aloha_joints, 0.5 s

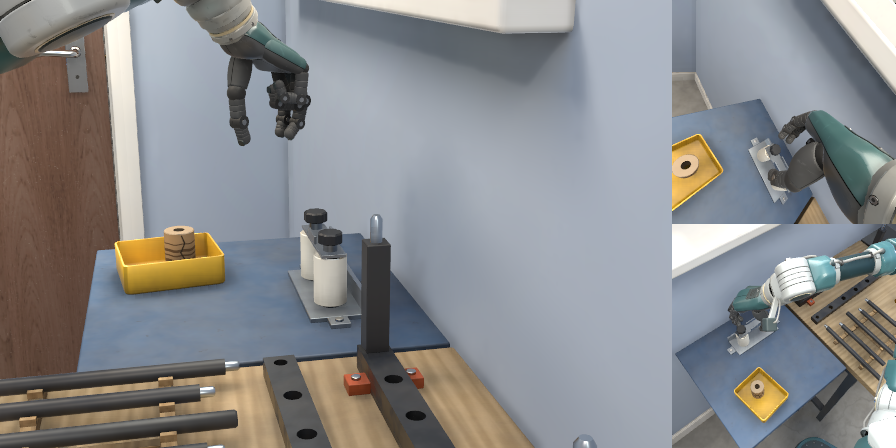R joints -30 115 48 123 92 -62 44, 474 -203 1005, -1 0 -100, 98 20 -1, 50, tips 15 14 125, 24 79 126, 6 80 126, -10 40 66, -21 40 59. Torso joints 564. Base. Camera -19 -1125 1197, 52 80 -29, 84 -54 0
[-0.530, 2.013, 0.832, 2.146, 1.598, -1.076, 0.767, 0.52, 0.015, 0.014, 0.125, 0.024, 0.079, 0.126, 0.006, 0.080, 0.126, -0.010, 0.040, 0.066, -0.021, 0.040, 0.059, 0.564, 0.000, 0.000, 0.000]

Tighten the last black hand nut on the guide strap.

[-0.437, 1.960, 0.827, 2.322, 1.591, -1.144, 0.890, 0.52, 0.015, 0.014, 0.125, 0.024, 0.079, 0.126, 0.006, 0.080, 0.125, -0.010, 0.040, 0.065, -0.021, 0.040, 0.059, 0.564, 0.000, 0.000, -0.001]
